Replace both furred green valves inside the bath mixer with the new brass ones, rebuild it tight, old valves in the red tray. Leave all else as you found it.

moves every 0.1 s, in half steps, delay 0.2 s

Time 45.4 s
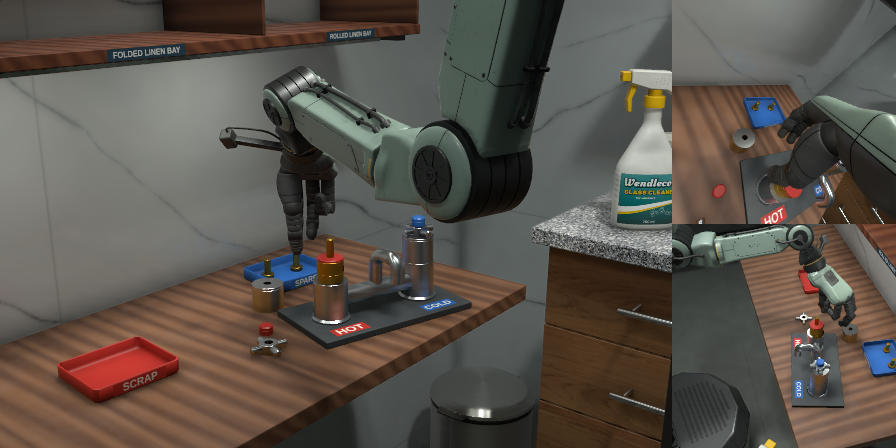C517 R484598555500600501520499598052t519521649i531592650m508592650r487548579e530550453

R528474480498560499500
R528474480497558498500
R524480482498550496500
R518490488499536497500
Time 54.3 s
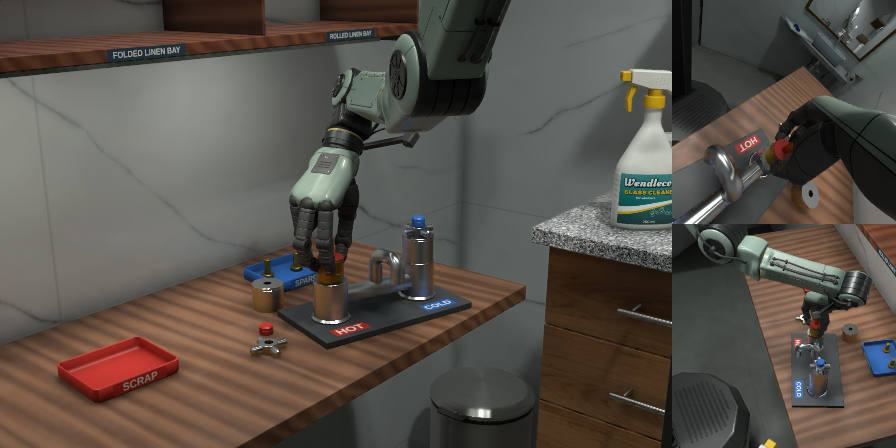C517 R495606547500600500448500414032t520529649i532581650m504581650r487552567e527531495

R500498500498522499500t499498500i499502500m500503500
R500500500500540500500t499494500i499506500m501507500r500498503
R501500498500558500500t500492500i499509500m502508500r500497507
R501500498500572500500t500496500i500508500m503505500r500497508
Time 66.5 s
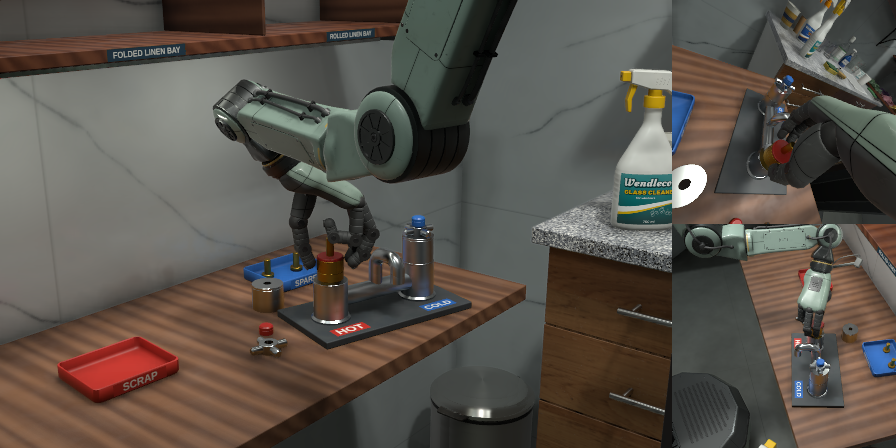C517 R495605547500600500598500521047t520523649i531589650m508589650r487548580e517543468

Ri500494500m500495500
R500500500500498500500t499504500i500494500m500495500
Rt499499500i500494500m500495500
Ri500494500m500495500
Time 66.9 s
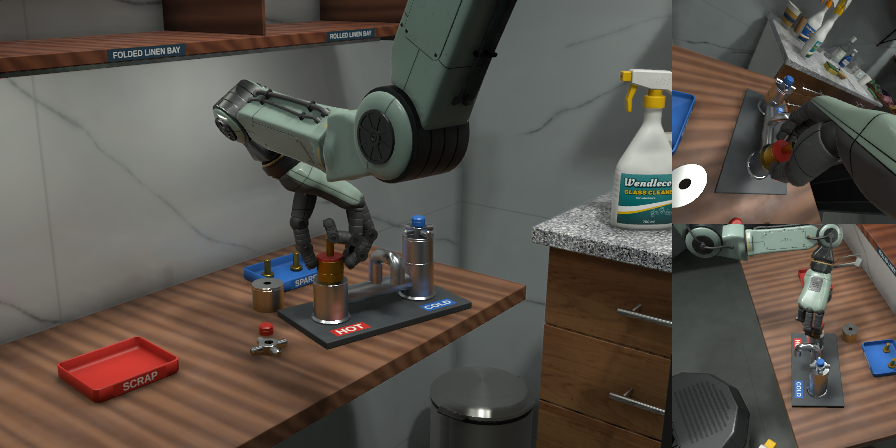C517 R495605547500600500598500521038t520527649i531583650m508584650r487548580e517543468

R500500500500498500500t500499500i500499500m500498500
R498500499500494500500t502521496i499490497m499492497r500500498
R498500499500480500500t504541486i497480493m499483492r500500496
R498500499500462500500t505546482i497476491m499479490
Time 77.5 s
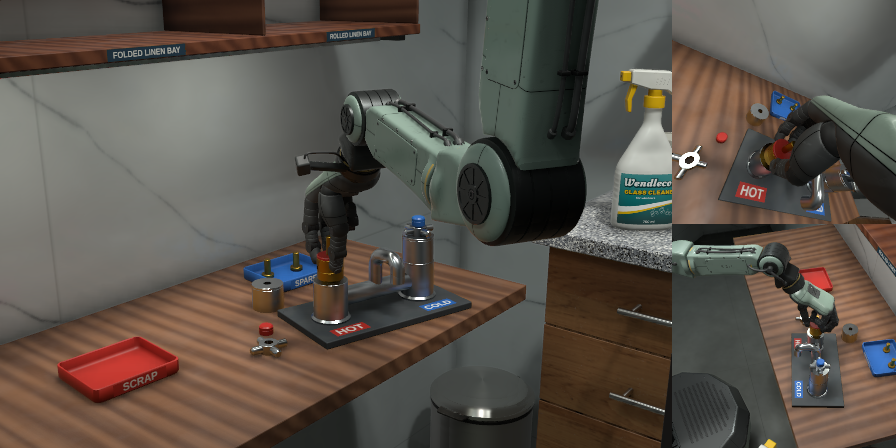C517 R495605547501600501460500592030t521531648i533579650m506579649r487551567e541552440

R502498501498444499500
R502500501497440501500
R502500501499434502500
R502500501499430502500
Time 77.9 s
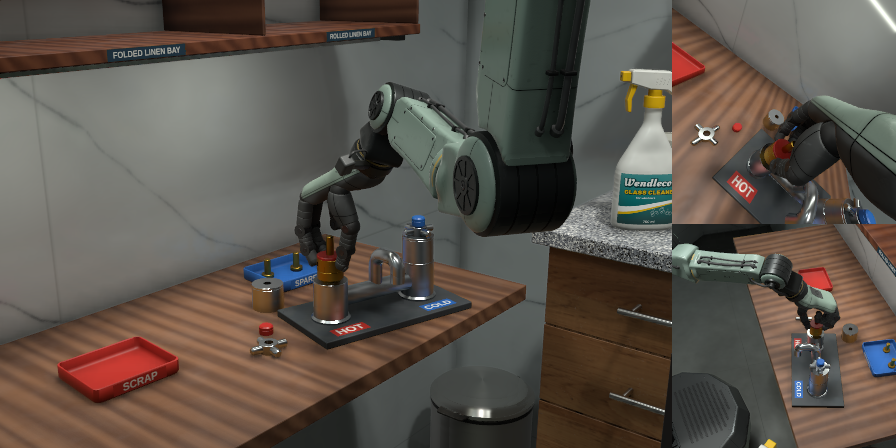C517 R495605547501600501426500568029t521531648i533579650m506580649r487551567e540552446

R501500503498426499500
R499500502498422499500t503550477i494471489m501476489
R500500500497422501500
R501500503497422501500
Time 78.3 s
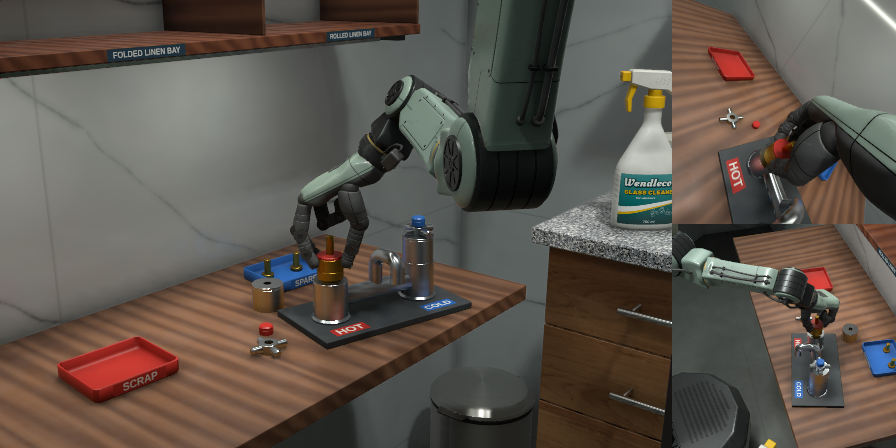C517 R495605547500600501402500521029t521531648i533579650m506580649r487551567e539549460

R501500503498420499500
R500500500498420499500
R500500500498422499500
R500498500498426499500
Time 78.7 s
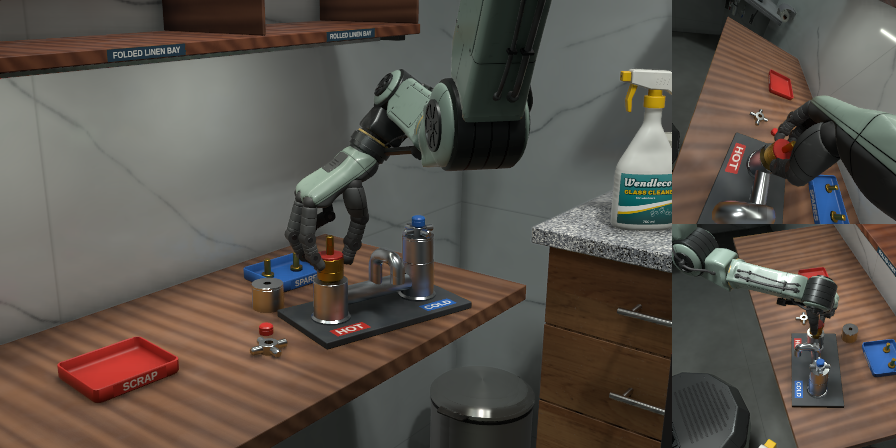C517 R495605547500600501408500462030t520531648i533579650m507580649r487551567e535542479

R500498500498440499500
R500498500498458499500
R500498500499478497500
hold
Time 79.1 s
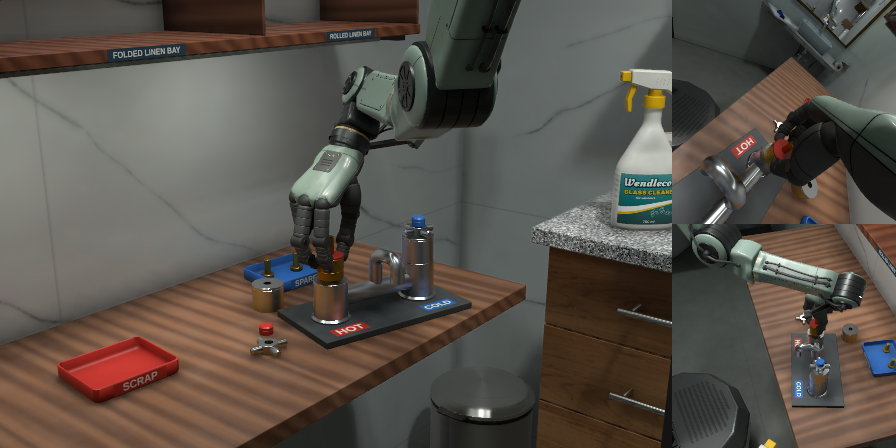C517 R495605547499600501440500420030t520531648i533578650m507580649r487551567e529533492

hold
R500500500t502537486i495479493m500482493
Rt500511497i498494498m500495498
Rt500499500i500501500m500501500
R500500500500502500500
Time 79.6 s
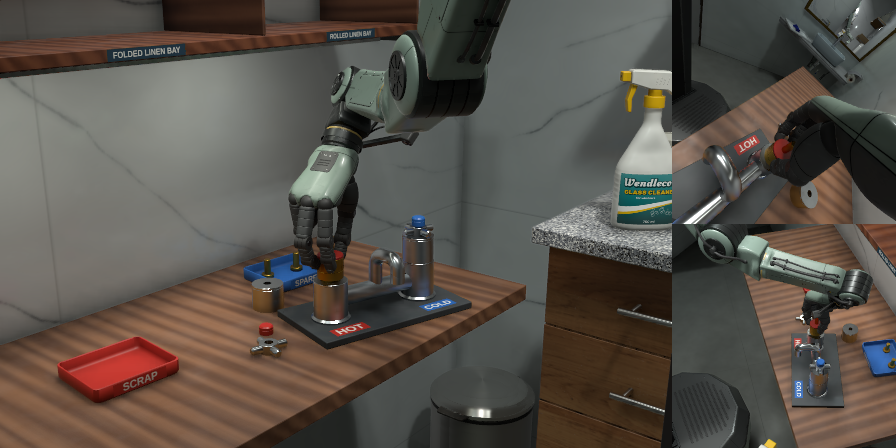C517 R495605547500600500448500414030t520530648i533579650m507580649r487551567e527531495

hold
R500500500500504500500t500500499i500501500m500501500
R500500500500520500500t500498500i500503500m500503500
R500500500500540500500t500495500i499508500m501507500r500498504
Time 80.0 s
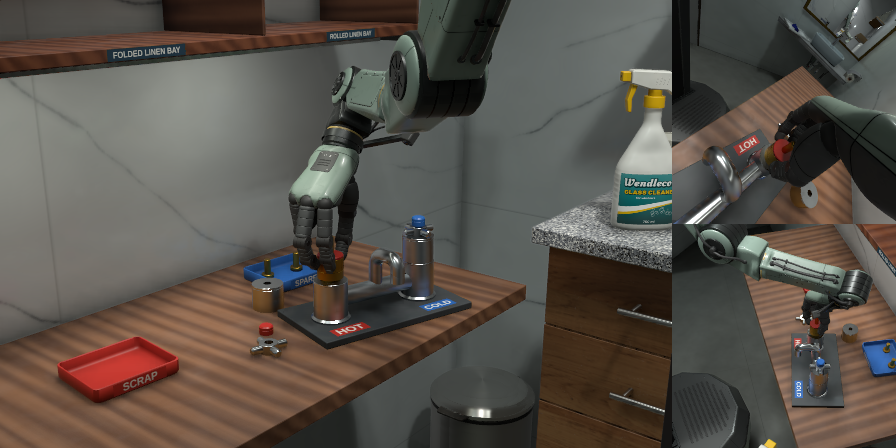C517 R495605547500600500448500415035t520528648i533580650m507582650r487551567e527531494

R500500500500560500500t500494500i498509499m501508500r500497507
R501500498500572500500t500497500i498505499m501505500r500498509
R501500498502576501500i499501500m501501500r500499507
R498500499502578501500m501499500r500500505
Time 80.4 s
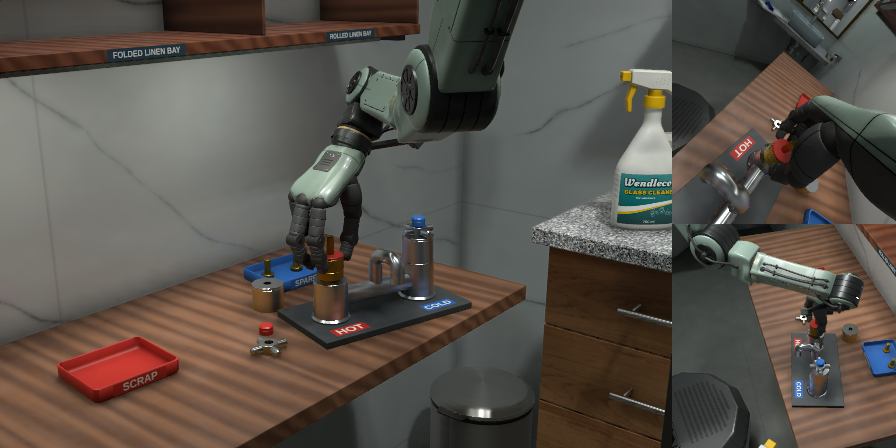C517 R495605547501600500425500433046t520523648i532588650m507588650r487549571e531536489

R498500499502578501500t500501500i499499500r500500503
R500500500502578501500m500499500r500500502
R501502498500578500500
R501502498500576500500r500500501
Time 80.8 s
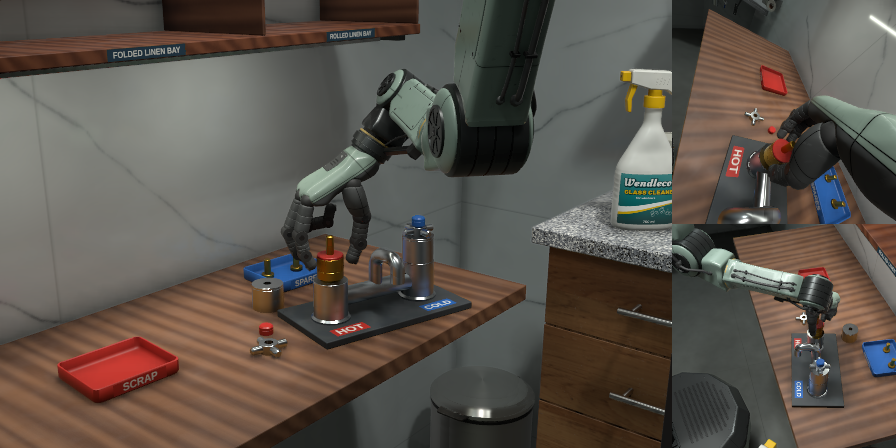C517 R495605547500600500401500487047t520523648i531589650m508589650r487548578e537545472

R500500500503572499500
R500500500503570499500
R498502499503564499500
R500502500503558499500
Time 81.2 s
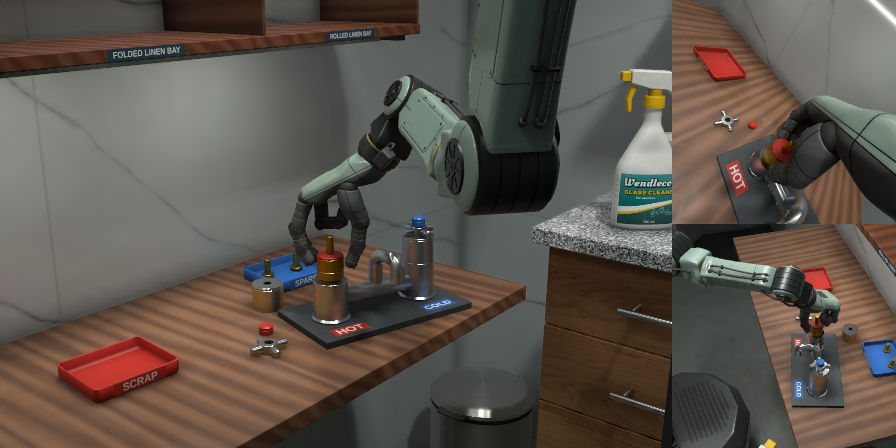C517 R495605547500600499410500544046t520523648i530588650m508589650r487548580e539550454

R500500500501556498500
R500500500500554500500
R500500500500552500500
R498502499501550498500
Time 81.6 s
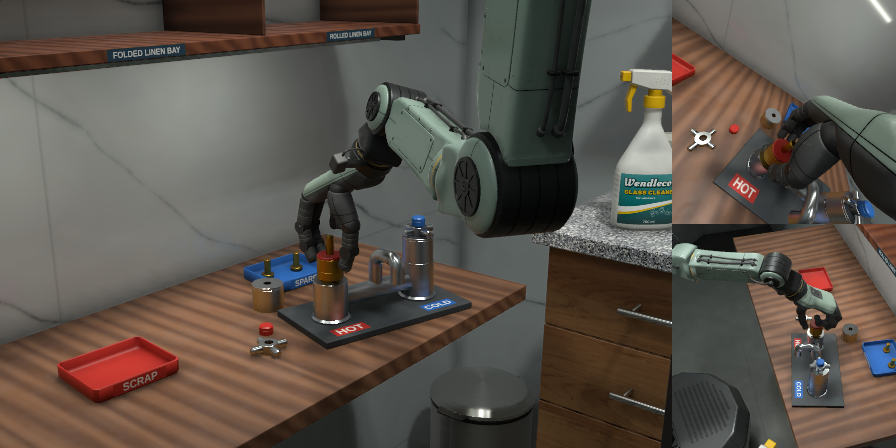C517 R495605547500600499440500580046t520523648i530588650m508589650r487548580e540552444

R497500501501552498500
R498500499500552500500
R500500500500552500500
R500500500501554498500
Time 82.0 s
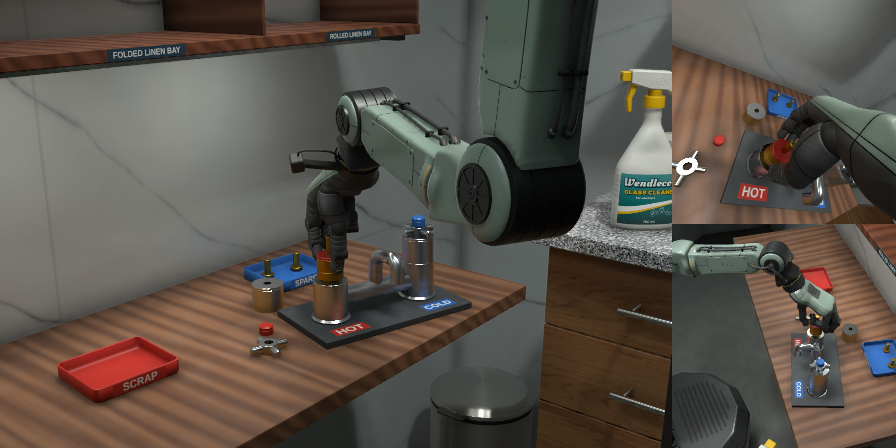C517 R495605547500600500477500597046t520523648i530588650m508589650r487548580e540552440

R500500500501556498500
R500500500500558500500
R498502499500564500500
R497500501498570499500
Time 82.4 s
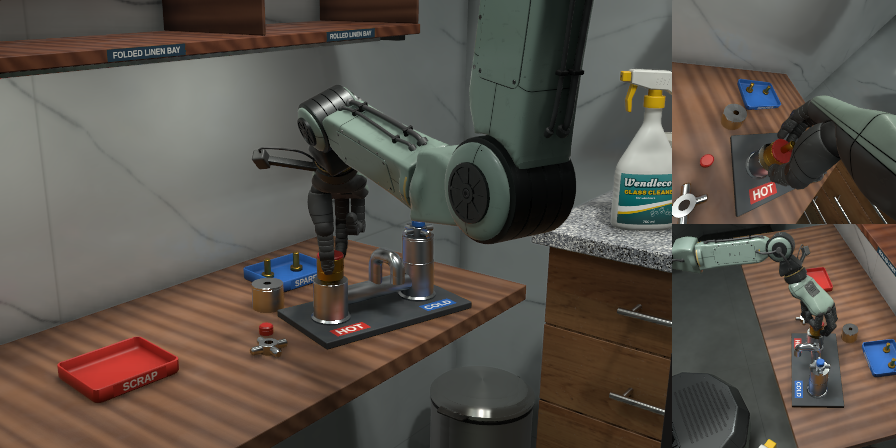C517 R495605547500600500518500598046t520523648i530588650m508589650r487548580e538552442

R499500502498574499500
R499500502498576499500
R498500499497578501500
R500500500497576501500
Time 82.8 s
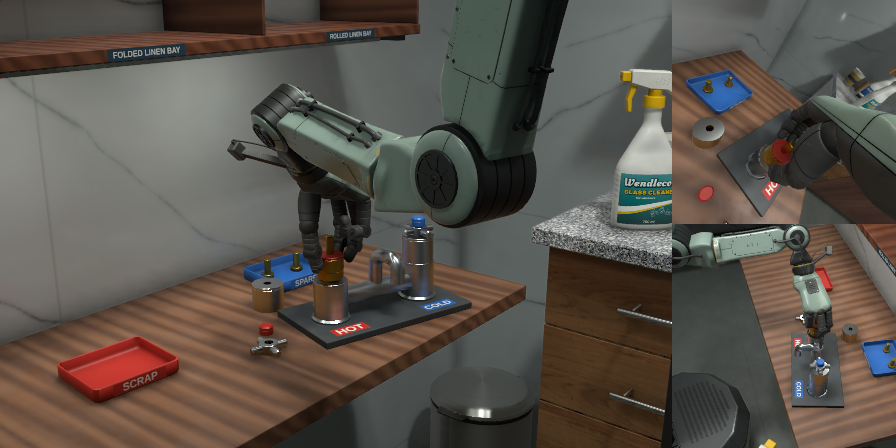C517 R495605547500600501565499576046t520523648i530588650m508589650r487548580e530550452

R500500500498560499500
R500500500498544499500
R500500500497524501500
hold
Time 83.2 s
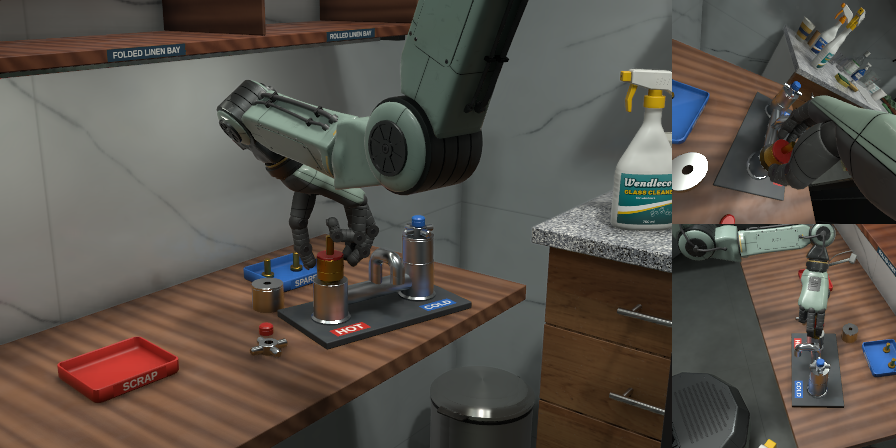C517 R495605547500600501595499531046t520523648i530588650m508589650r487548580e519545465

hold
Rm500499500
R500500500500498500500t500504500i500496500m500495500
hold
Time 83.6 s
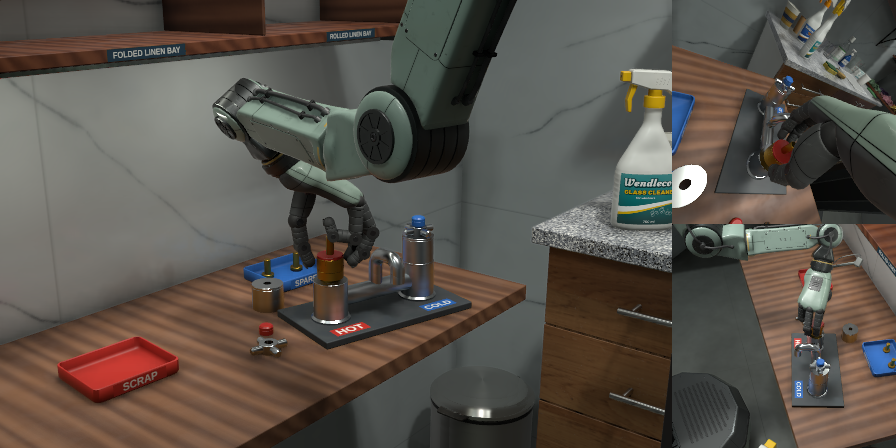C517 R495605547500600500598500521046t520523648i530588650m508589650r487548580e517543468

Rm500495500
Rt500503500i500496500m500495500
R500500500500498500500t500503500m500495500
Rt500499500i500497500m500499500
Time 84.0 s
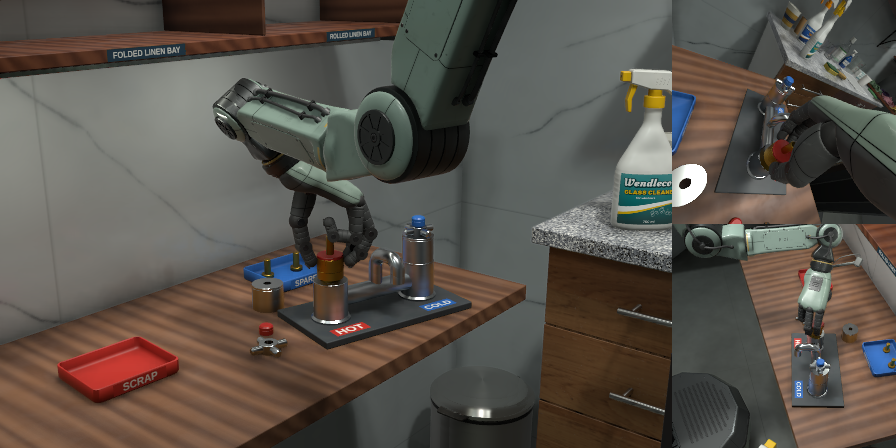C517 R495605547500600500598500521039t520526648i530585650m508584650r487548580e517543468

R500500500500496500500i500496500m500501500
R500500500500480500500
R498500499500460500500t500508499m500495499
R499500497500442500500t502529493i499488497m499485495r500500497
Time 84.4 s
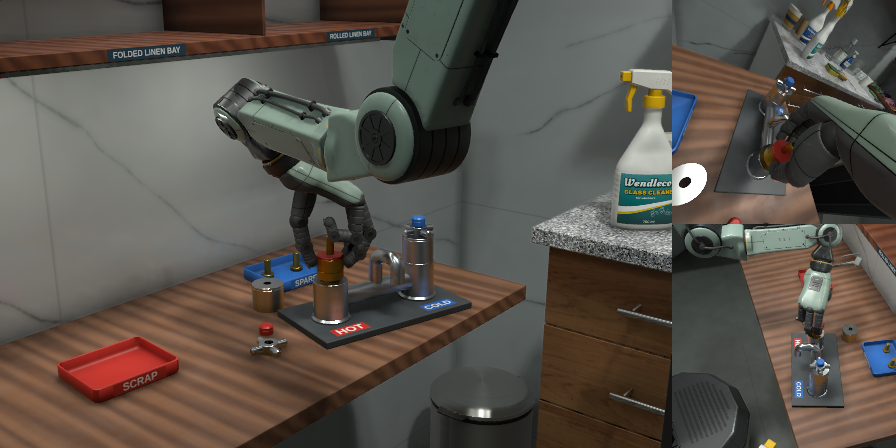C517 R495605547500600500597500523037t520526648i530581650m508582650r487548580e518544467

R501500498500428500500t504546482i497478492m499477490r500500496
R501500498502422501500t505550478i497474490m499475488
R501500498502422501500t505551477i496473490m499473488r500500497
R501500498502426501500r500500497
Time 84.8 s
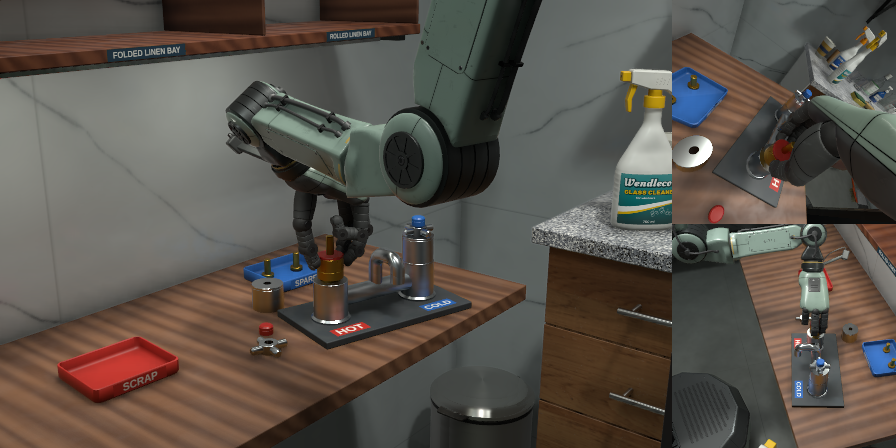C517 R495605547500600499579500561032t521529648i531580650m508580650r487549577e525548457

R501500498502430501500r500500497
R501500498500434500500i497473490r500501497
R503500499500438500500r500501497
R503500499502442501500
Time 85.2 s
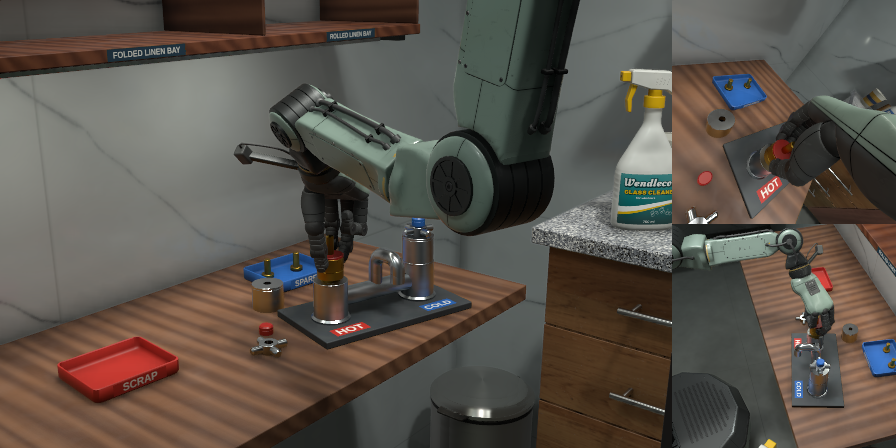C517 R495605547500600500534500594031t521530648i530580650m509580650r487549573e535551445

R503500499502446501500r500501497
R503500499499448502500
R503500499499448502500
R503500499502448501500t504550477r500501498
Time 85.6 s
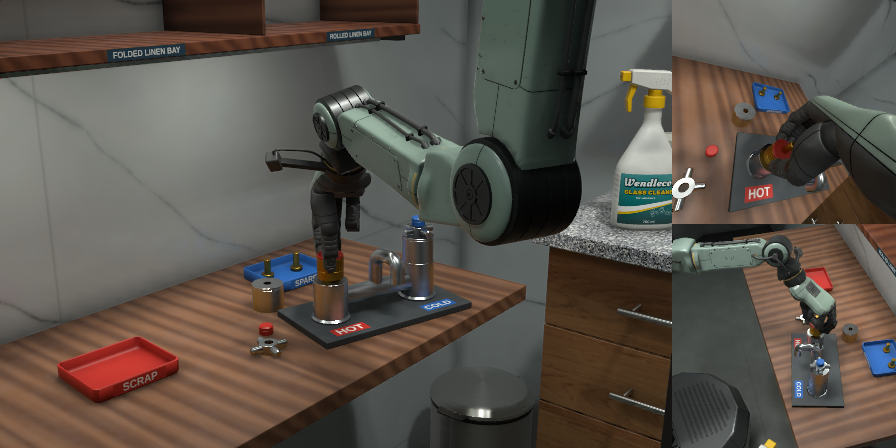C517 R495605547501600500489500599031t521530648i531580650m509580650r487550570e540552440

R503500499502448501500
R502500501499446502500
R502500501499444502500
R502500501500444500500
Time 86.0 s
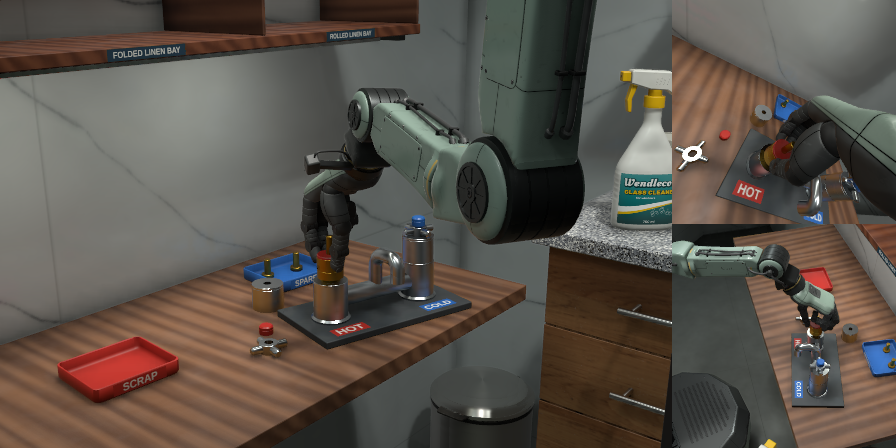C517 R495605547500600501452500587031t521530648i531580650m509581650r487551567e540552441

R502500501500440500500
R502500501497434501500
R502500501497430501500
R502500501500426500500
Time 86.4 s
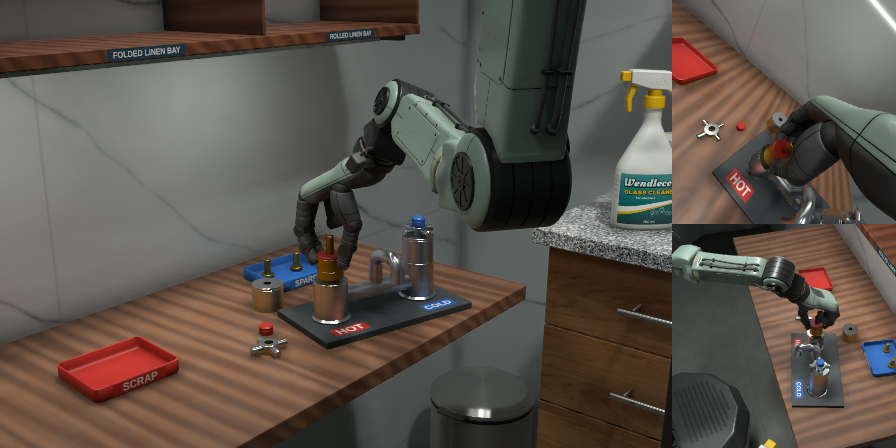C517 R495605547500600501419500558031t521530648i531580650m509580650r487551567e540551449

R502500501500422500500
R502500501497422501500
R502500501497422501500
R502500501498420499500
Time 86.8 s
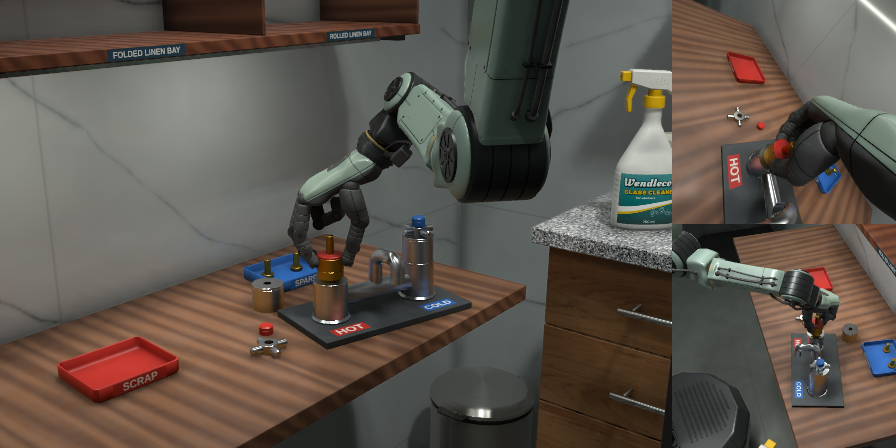C517 R495605547500600501400500506031t521530648i531580650m509581650r487551567e538548465

R502500501498420499500
R502500501498422499500
R502500501498426499500
R500500500498440499500
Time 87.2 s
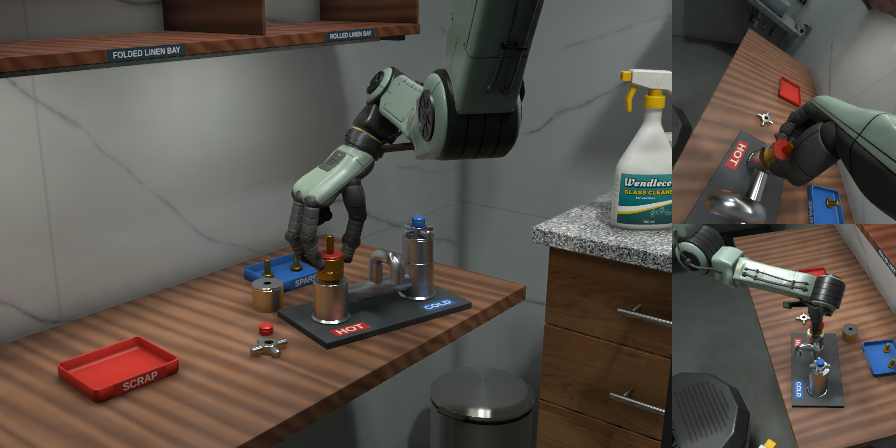C517 R495605547500600501414500448031t521530648i531580650m509581650r487551567e534540483

R499498502498458499500
R500496500498478499500
R500494500
R500492500t505547479i497476491m497474488r500501500
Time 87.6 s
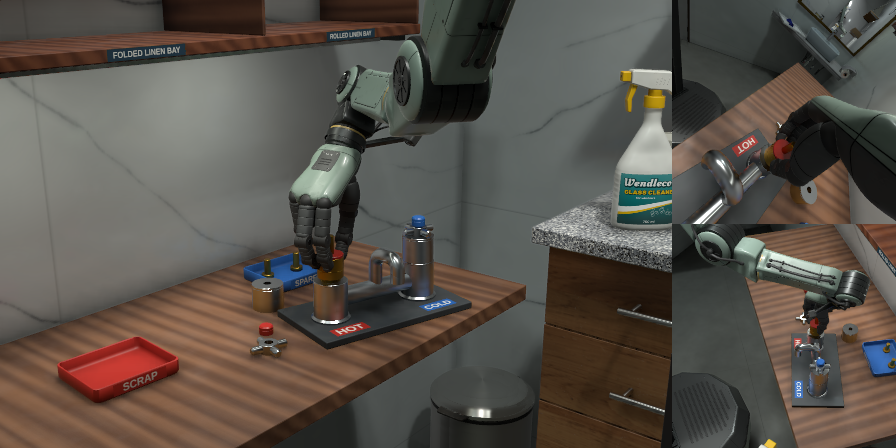C517 R495605547499600500446500416031t520530648i531579650m509581650r487551567e528532494

R500492500t504541484i498479493m498477490r500501499
Rt503536487i498482494m499480492
R500498500
Rr500500501
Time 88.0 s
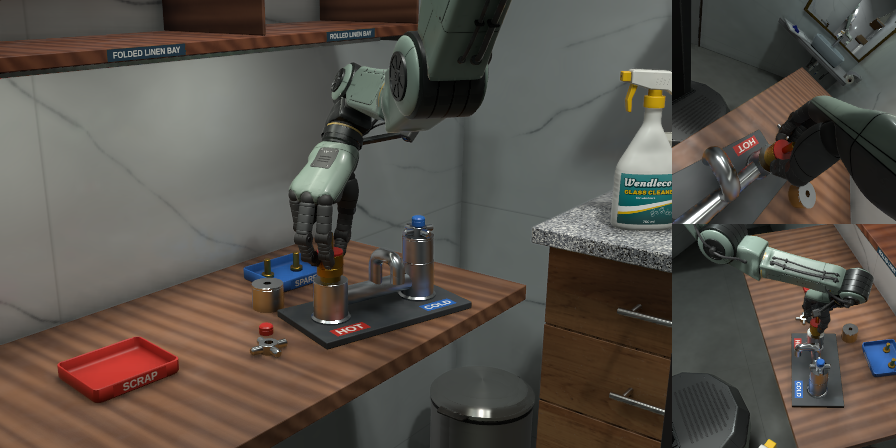C517 R495603547500600500448500414031t520530648i531579650m507580650r487552567e527531494

hold
R500496500
R500490500500506500500
R501484498500514500500
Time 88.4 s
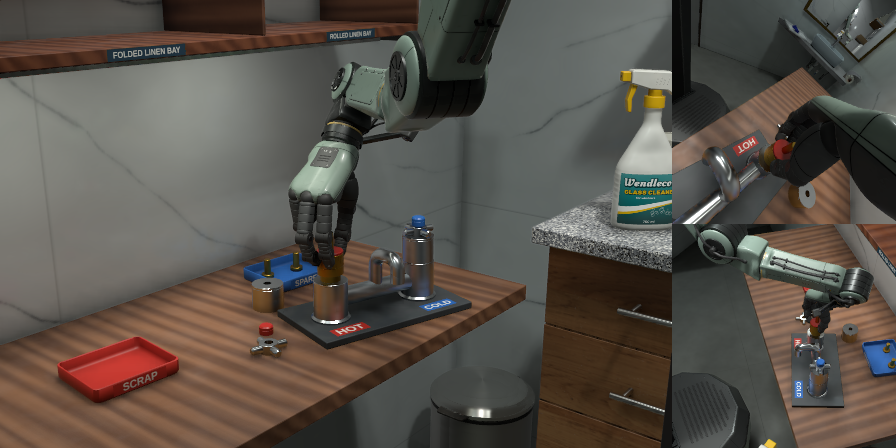C517 R495603547500600500448500414031t520530648i531579650m509581650r487552567e527531494

R501482498500518500500t504542484i497479493m498477490
R500480500500520500500t505546480i496477491m498475488
R500480500500522500500t506551477i496474490m499472487
R498480499500522500500
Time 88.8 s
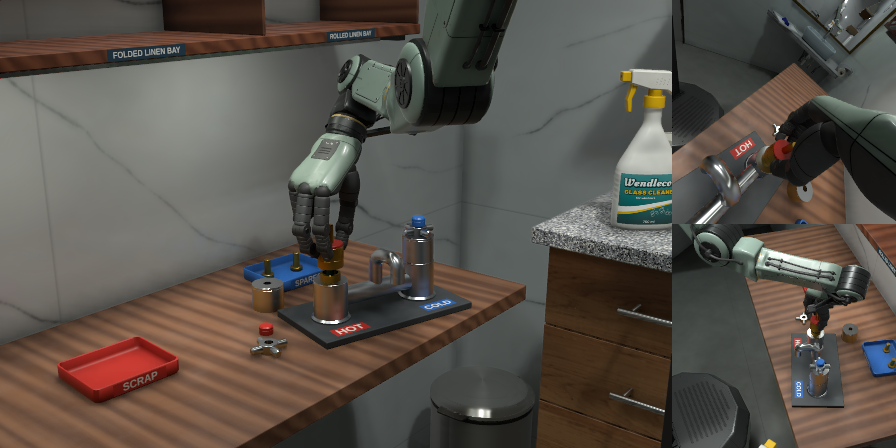C517 R495600547500600500439500421031t520530648i532579650m507581650r487552567e529533492

R501480498500522500500m499473487
R500480500500522500500m496472487
R497482501500524500500
R494486498500526500500
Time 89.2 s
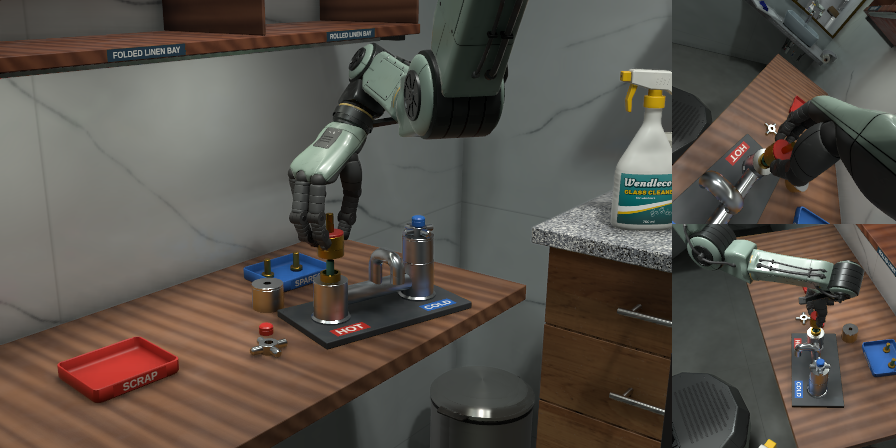C517 R495595547500600500426500432031t519530648i532578650m510581650r487552567e531536488

R487494498500530500500
R478500497500534500500
R475504498500536500500
R475506498502536501500
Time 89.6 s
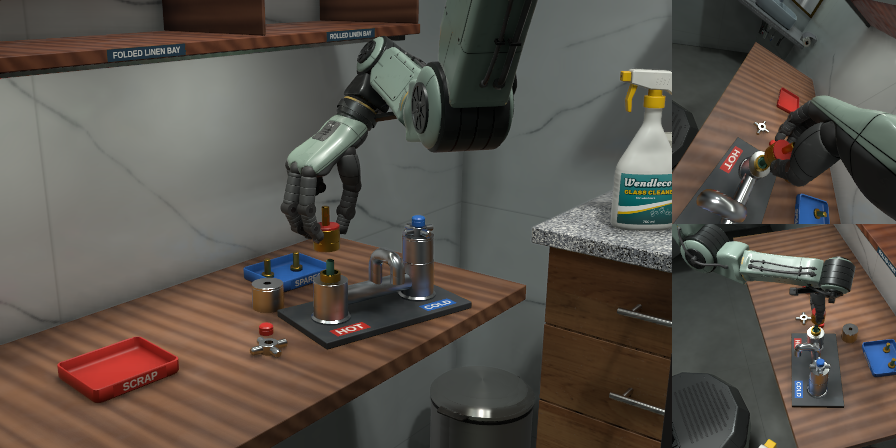C517 R493593547501600500413500450031t519530648i532578650m508580650r487552567e533539484

R473506497502536501500
R473506497500538500500
R475506498500538500500
R475506498502536501500t508551476
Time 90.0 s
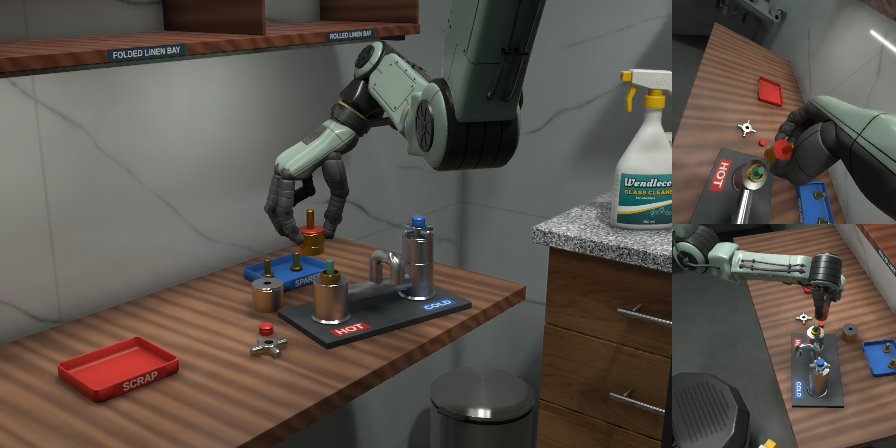C517 R487595547501600500403501477031t519530648i532578650m508580650r487552567e534543476

R475506498502536501500
R475504498502538501500
R475504498502538501500
R474506495502536501500
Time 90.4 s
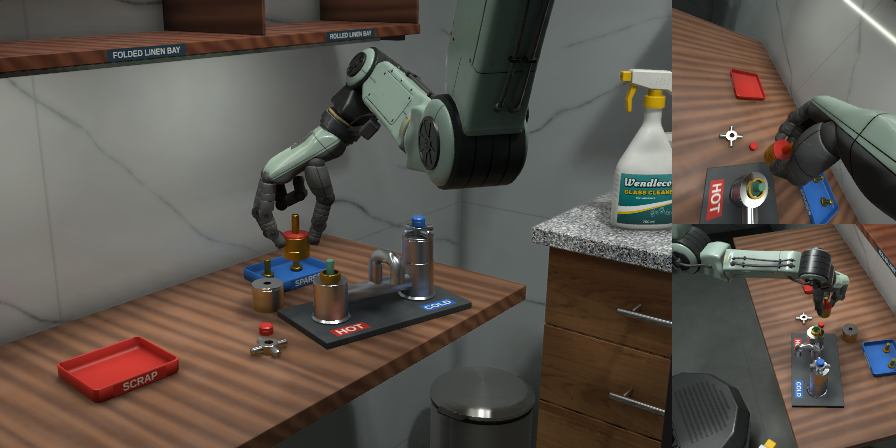C517 R481596546501600500400501506030t520530648i532579650m508580650r487552567e534546469

R473506497500536500500
R475506498500536500500
R475506498502536501500
R475504498502538501500
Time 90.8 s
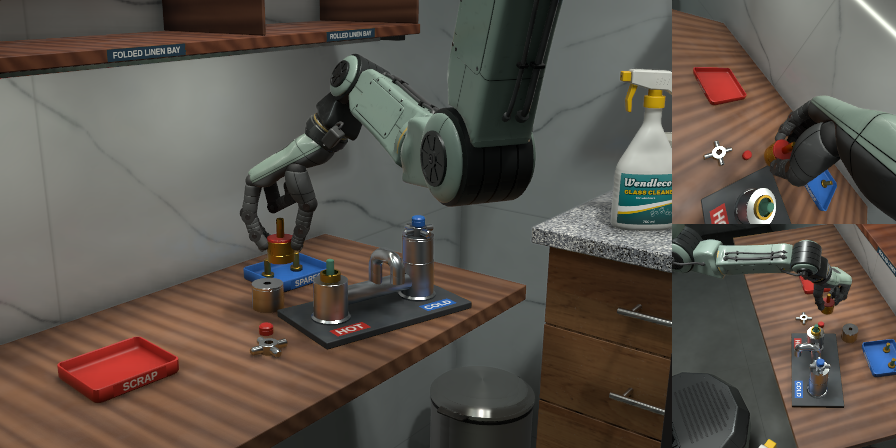C517 R475598546501600499406501534030t520530648i532579650m508580650r487552567e534548461

R474504495500538500500
R473506497502536501500
R473506497502536501500
R475506498500536500500
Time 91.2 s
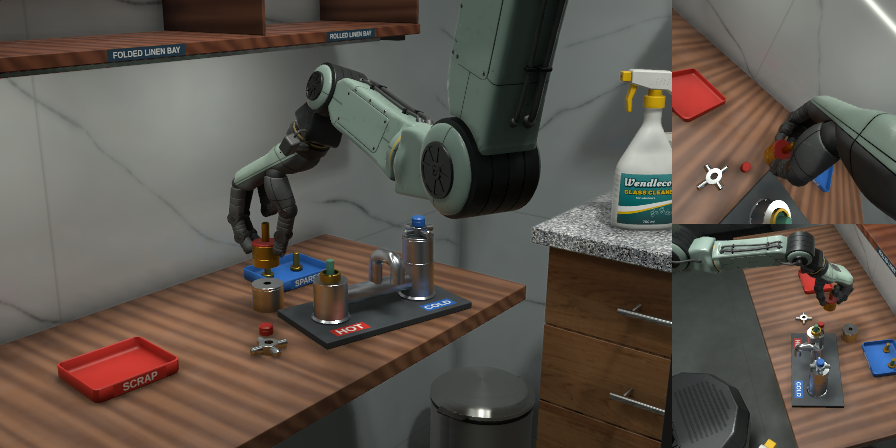C517 R470599545500600499420500559030t520530648i532579650m508580650r487552567e533550455

R475504498500536500500
R473506497500536500500
R475506498503536499500
R477504499503534499500
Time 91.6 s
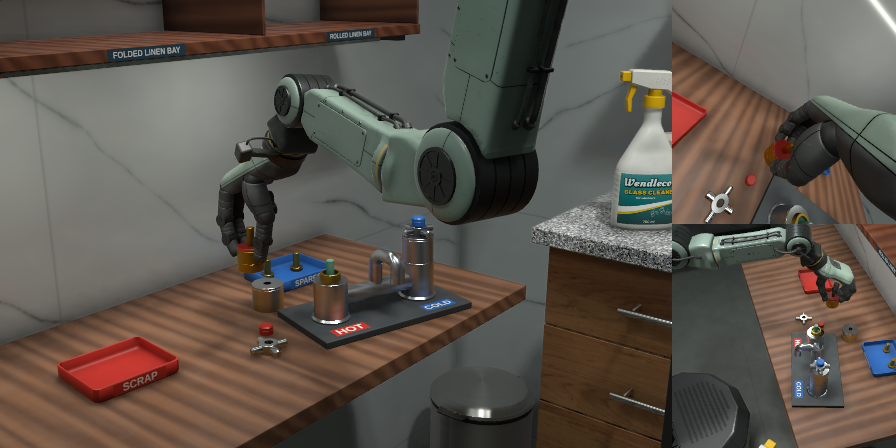C517 R464601545500600499439500579030t520530648i532579650m508580650r487552567e532550452

R482502498500526500500
R488500500500516500500
R496500499500508500500
hold
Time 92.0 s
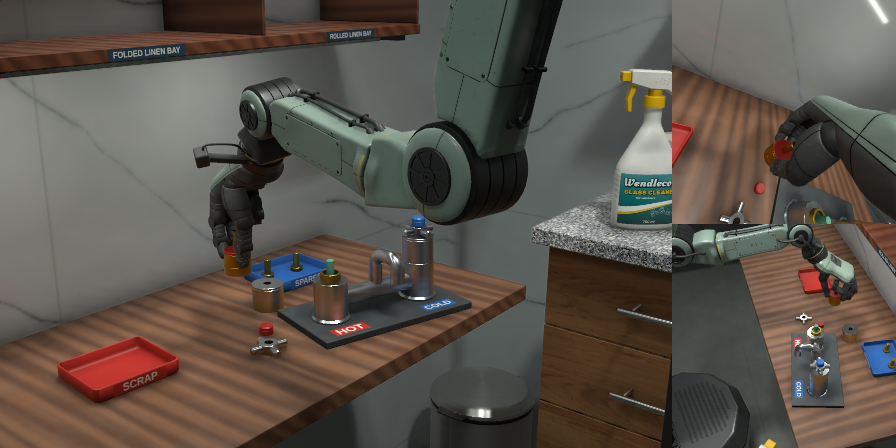C517 R459602545500600500459500591030t520530648i532579650m508580650r487552567e529550452

hold
R500500500
R500510500e500510500
R500526500e500526500
R501540498e501538498
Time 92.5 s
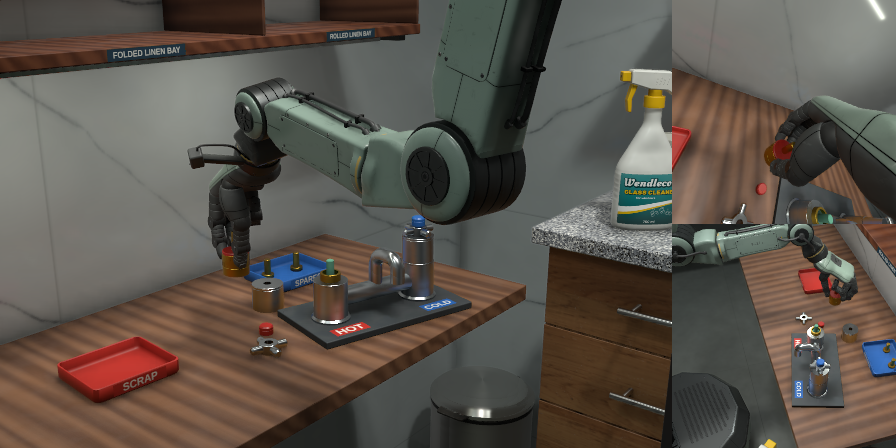C517 R459602545500600500461500592030t520530648i532579650m508580650r487552567e529550452

R500548500e501542498
R500548500e500542500
R500540500e500542500
R500538500e500542500
